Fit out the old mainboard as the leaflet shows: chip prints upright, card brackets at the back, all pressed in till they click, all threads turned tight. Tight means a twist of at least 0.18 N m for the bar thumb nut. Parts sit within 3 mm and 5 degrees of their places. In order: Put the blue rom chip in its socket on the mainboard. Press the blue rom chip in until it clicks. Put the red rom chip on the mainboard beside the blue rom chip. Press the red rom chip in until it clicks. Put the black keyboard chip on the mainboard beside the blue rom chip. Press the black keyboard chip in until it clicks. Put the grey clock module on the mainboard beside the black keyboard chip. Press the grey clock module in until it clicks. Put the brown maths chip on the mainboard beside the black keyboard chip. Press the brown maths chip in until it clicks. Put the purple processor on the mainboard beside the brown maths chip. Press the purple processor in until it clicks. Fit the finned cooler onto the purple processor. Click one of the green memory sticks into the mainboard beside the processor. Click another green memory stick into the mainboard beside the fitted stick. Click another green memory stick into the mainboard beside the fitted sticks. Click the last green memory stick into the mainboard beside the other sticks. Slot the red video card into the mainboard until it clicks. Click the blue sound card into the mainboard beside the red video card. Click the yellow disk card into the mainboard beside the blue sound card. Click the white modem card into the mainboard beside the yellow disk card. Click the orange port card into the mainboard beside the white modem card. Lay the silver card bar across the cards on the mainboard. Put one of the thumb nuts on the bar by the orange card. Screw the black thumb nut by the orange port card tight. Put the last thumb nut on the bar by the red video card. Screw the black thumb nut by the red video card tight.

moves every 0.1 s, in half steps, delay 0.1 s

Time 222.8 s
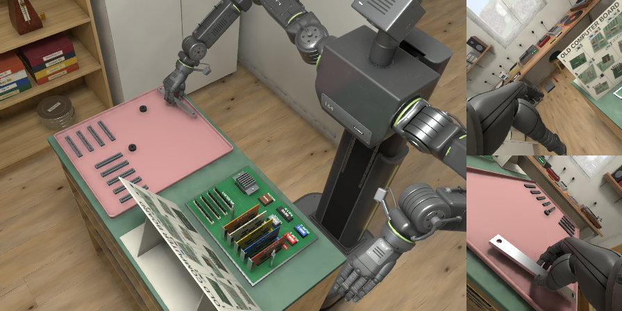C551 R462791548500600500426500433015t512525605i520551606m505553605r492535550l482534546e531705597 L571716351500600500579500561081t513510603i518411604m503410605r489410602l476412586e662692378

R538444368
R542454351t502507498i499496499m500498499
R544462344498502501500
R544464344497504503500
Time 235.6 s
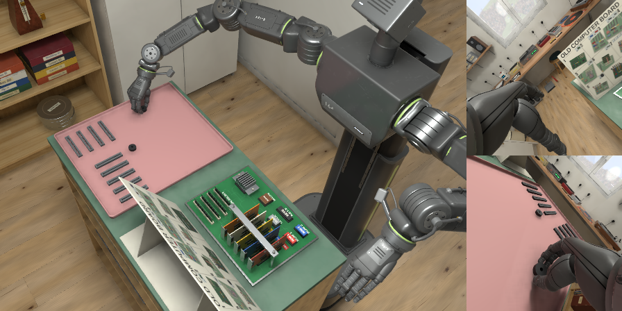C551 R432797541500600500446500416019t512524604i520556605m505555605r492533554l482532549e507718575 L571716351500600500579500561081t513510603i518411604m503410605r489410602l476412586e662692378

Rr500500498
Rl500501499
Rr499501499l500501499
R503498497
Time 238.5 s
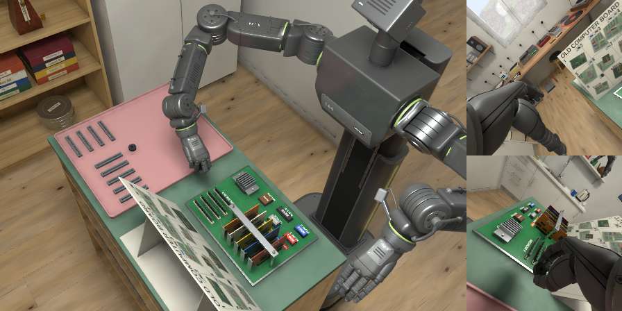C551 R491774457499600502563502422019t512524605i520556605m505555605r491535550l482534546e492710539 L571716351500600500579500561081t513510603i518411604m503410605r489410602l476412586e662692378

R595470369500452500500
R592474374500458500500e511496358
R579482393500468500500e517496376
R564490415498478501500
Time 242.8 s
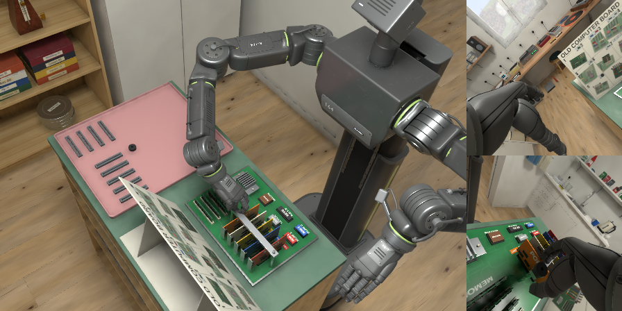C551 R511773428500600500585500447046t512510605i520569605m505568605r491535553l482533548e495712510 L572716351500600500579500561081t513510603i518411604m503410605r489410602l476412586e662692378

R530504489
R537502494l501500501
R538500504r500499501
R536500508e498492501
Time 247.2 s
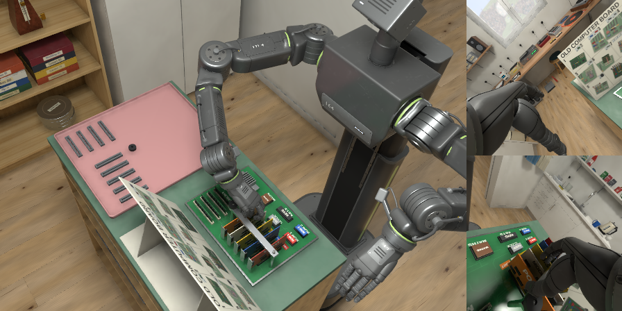C551 R522773422500600500584500446043t519513604i520569605m505568605r492533556l482532550e497712504 L572716351500600500579500561081t513510603i518411604m503410605r489410602l476412586e662692378

R465502499t491499500
R465502512t493495500
R470502524t495492500
R481500533t498490501
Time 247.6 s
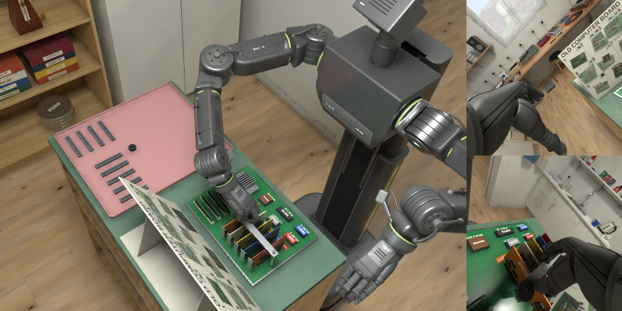C551 R517773421500600500585500447037t508519604i520569605m505568605r492533556l482532550e496713504 L572716351500600500579500561081t513510603i518411604m503410605r489410602l476412586e662692378

R493500538t502489501e490492528
R506500537t505490501
R519500531t508493500
R528498520t510498500
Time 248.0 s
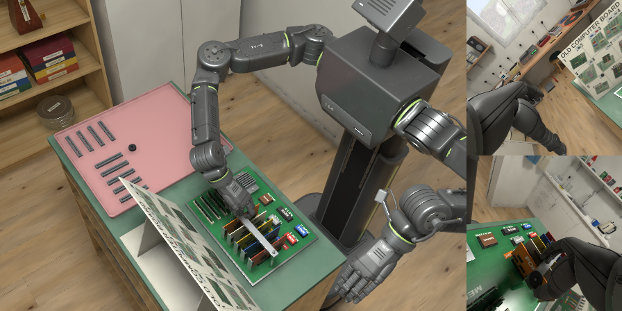C551 R516773426500600500585500447050t505506604i520569605m505568605r492533556l482532550e495712509 L571716351500600500579500561081t513510603i518411604m503410605r489410602l476412586e662692378

R534498508t509502501
R532498494t506504501
R527498482t503506500
R517500474t501505500
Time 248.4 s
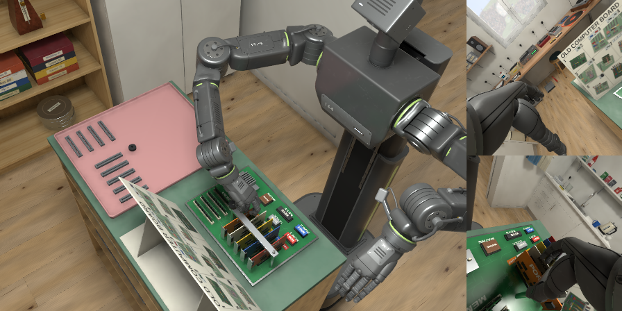C551 R521773427500600500585500447051t516505605i520569605m505568605r492533556l482532550e495712508 L572716351500600500579500561081t513510603i518411604m503410605r489410602l476412586e662692378

R506500471t498505500
R492500473t496504500
R480498477t493503500
R470500487t491501500
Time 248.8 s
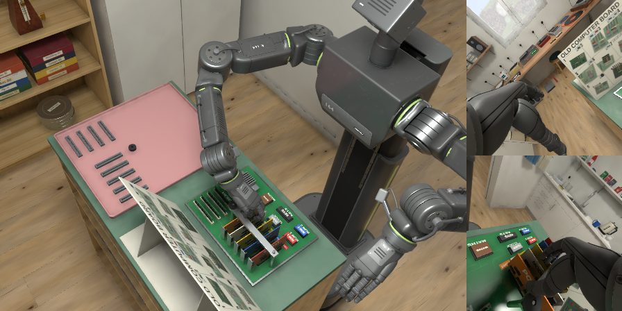C551 R522773422500600500584500446043t520513604i520569605m505568605r492533556l482532550e497713504 L572716351500600500579500561081t513510603i518411604m503410605r489410602l476412586e662692378

R465500499t491497500
R464500513t492494500e497498505
R469502525t494491500
R479500534t498489500
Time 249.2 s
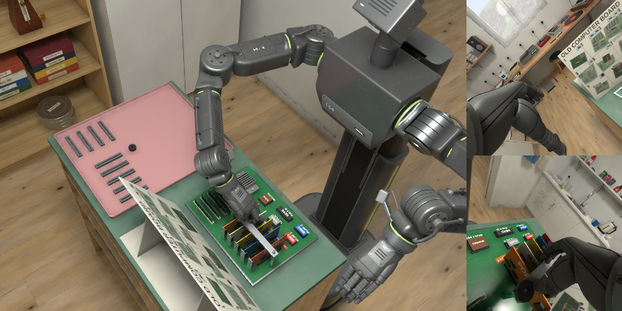C551 R517773421500600500585500447038t509518604i520569605m505568605r492533556l482532550e496713504 L572716350500600500579500561081t513510603i518411604m503410605r489410602l476412586e662692378

R492500536t502489500
R498498531t505491500
Rt507495501
Rt508498501
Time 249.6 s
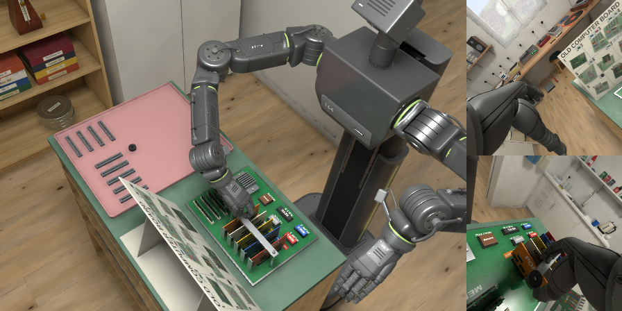C551 R515773425500600500585500447050t508505604i520569605m505568605r492533556l482532550e495712508 L571716351500600500579500561081t513510603i518411604m503410605r489410602l476412586e662692378

Rt504503501
Rt501505500
Rt500505500
R502500506t500505500
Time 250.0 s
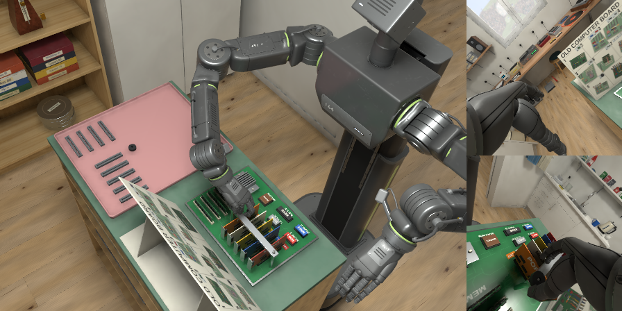C551 R515773426500600500585500447050t513506605i520569605m505568605r492533556l482532550e495712508 L571716351500600500579500561081t513510603i518411604m503410605r489410602l476412586e662692378

R509500516t500505500
R517500525t500505500
R530498522t501506500
R540498510
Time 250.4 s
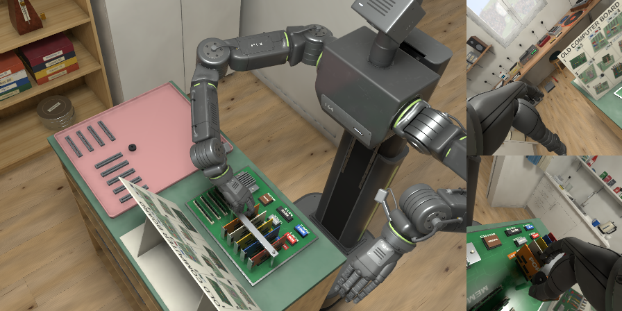C551 R517773428500600500585500447047t512509604i520569605m505568605r492533556l482532550e494712511 L571716351500600500579500561081t513510603i518411604m503410605r489410602l476412586e662692378

R543498489
R540500473
R524498460t500498500
R509498455
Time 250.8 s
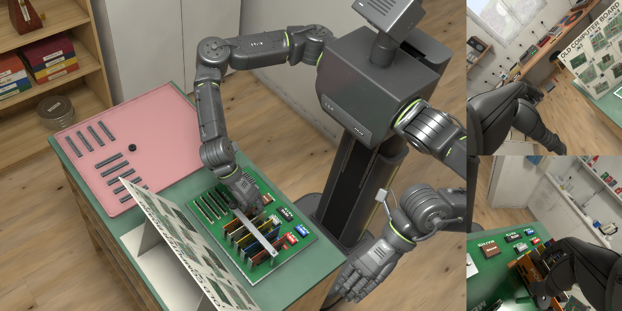C551 R523773426500600500585500447043t513513604i520569605m505568605r492533556l482532550e495712507 L572716351500600500579500561081t513510603i518411604m503410605r489410602l476412586e662692378

R488498460e514502458
R472498468
R464498489
R460500509
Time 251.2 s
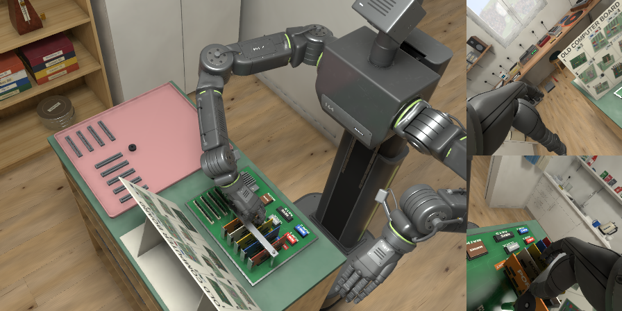C551 R521773420501600500585500447045t513511604i520569605m505568605r492533556l482532550e497712502 L572716351500600500579500561081t513510603i518411604m503410605r489410602l476412586e662692378

R464500523
R470500532t500496500
R480500538t502493500
R493500541t503491501
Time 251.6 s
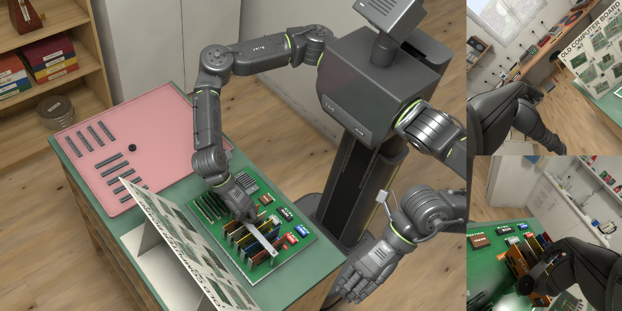C551 R516773422500600500585500447040t509516604i520569605m505568605r492533556l482532550e496713505 L572716350500600500579500561081t513510603i518411604m503410605r489410602l476412586e662692378

R509498537t506492501
R522498531t508495501
R530498519t508499500
R534498505t506502500
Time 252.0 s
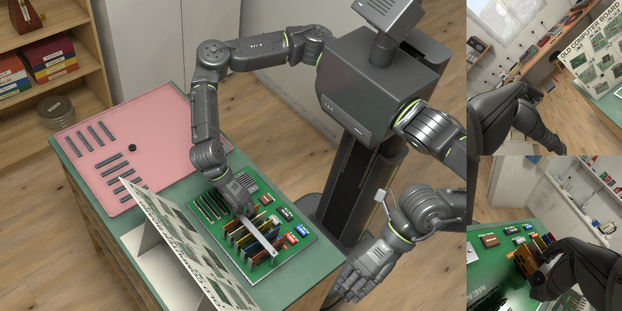C551 R517773427500600500585500447051t513505605i520569605m505568605r492533556l482532550e495712510 L571716351500600500579500561081t513510603i518411604m503410605r489410602l476412586e662692378

R530498492t503503500
R527500482t499504500e506496476
R516500476t496504500e509498468
R507498472t494505500
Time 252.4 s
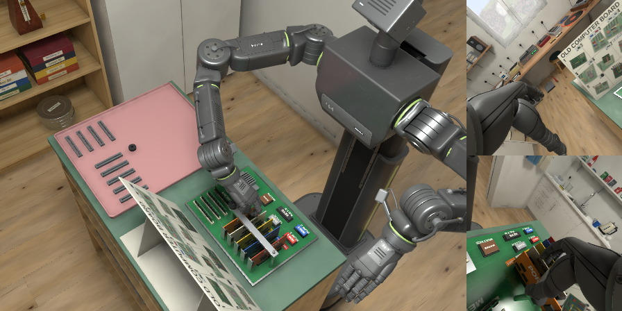C551 R521773425500600500585500447049t518507605i520569605m505568605r492533556l482532550e495712507 L571716351500600500579500561081t513510603i518411604m503410605r489410602l476412586e662692378

R492498473t493504500
R480500475t490503500
R470502487t490500499
R465502499t491497499
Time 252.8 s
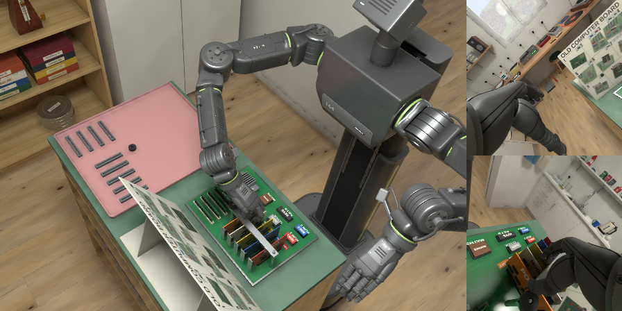C551 R521773421500600500584500446040t515516605i520569605m505568605r492533556l482532550e497713503 L572716351500600500579500561081t513510603i518411604m503410605r489410602l476412586e662692378

R465500515t494494500
R471500525t497492500
R484498533t500493500
R496498535t503494500
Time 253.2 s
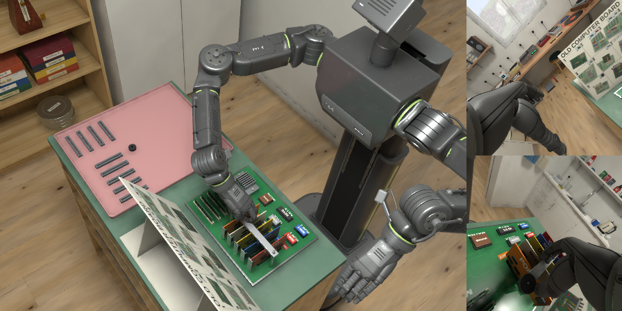C551 R516773422500600500585500447044t506512604i520569605m505568605r492533556l482532550e496713506 L571716351500600500579500561081t513510603i518411604m503410605r489410602l476412586e662692378

R509498532t505496501
R521498527t506498501e493490517
R529500517t507501501
R534498508t508503501
